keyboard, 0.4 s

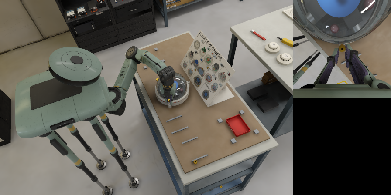R -29 1211 864, -2 100 -2, 97 1 -23, 18. Base. Camera 1312, -11 80 59, 99 14 0

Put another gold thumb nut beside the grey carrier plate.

> f8 x8
